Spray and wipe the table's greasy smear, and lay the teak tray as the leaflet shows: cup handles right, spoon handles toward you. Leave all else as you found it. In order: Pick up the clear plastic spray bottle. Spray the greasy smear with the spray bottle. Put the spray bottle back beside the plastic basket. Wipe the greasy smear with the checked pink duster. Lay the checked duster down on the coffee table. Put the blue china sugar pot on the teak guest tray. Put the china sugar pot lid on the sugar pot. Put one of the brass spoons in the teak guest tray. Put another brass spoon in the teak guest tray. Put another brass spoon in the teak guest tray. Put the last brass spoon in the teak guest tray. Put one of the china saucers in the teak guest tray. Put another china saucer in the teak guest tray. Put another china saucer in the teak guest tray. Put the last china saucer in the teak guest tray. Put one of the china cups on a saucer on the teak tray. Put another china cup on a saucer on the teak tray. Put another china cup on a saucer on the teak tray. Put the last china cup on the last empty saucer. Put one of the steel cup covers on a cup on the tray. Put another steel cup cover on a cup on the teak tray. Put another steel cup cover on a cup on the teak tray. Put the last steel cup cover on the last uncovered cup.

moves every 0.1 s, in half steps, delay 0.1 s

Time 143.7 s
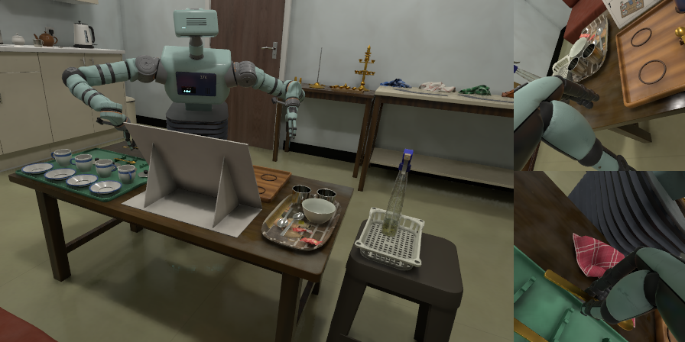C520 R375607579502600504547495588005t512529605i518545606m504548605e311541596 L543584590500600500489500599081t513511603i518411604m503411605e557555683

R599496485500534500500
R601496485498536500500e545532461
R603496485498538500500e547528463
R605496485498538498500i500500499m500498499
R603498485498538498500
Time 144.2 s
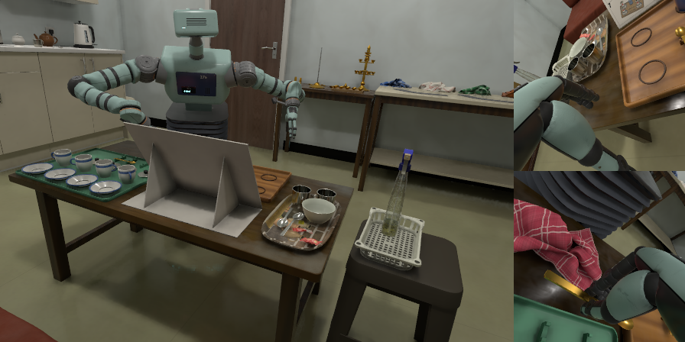C520 R402606575502600503572497569005t512529605i518545606m504548605e322549586 L543584589500600500489500599081t513511603i518411604m503411605e557555683

R603498485498538500500
R603498485498538500500
R603498485496538500500
R603496483496538498500
R605496483498538498500
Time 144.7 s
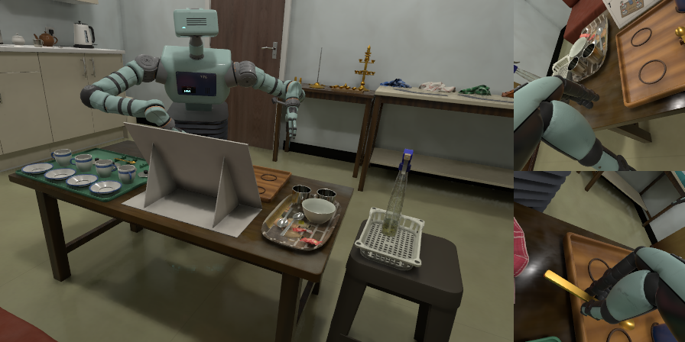C520 R430606570501600502592498540005t512529605i518545606m504548605e340556576 L543584589500600500489500599081t513511603i518411604m503411605e557555683

R605496485498538500500
R603498485498538500500
R603496485498538500500
R601498485498538500500
R603496483496538500500
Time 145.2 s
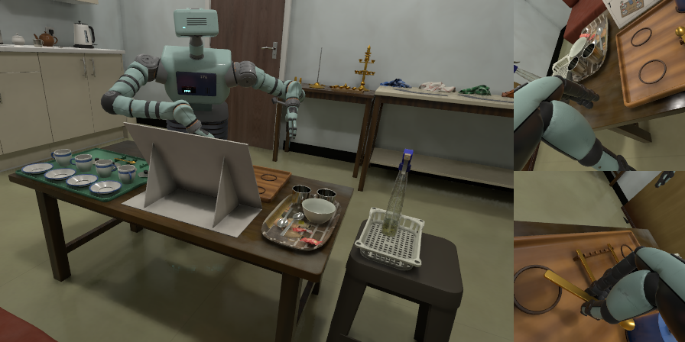C520 R459606565501600501600499505005t512529605i518545606m504548605e363559570 L543584589500600500489500599081t513511603i518411604m503411605e557555683

R601496483496538500500
R597500487498536500500
R587508488498532500500
R565524491496526500500
R540538495496518498500
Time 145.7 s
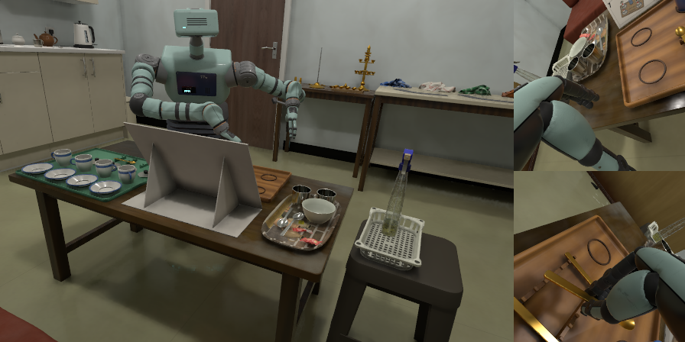C520 R486607560499600501596501472005t512529605i518545606m504548605e391559572 L543584589500600500489500599081t513511603i518411604m503411605e557555683

R520538497
R506532498
R500518500498502500500
hold
hold
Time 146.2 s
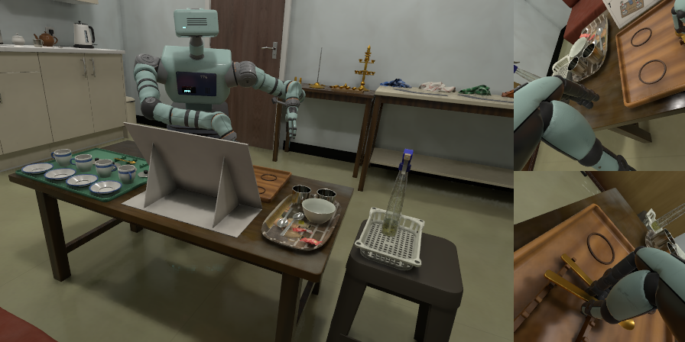C520 R493616559500600500593500464005t512529605i518545606m504548605e398563576 L543584589500600500489500599081t513511603i518411604m503411605e557555683

hold
hold
hold
R496496502
hold
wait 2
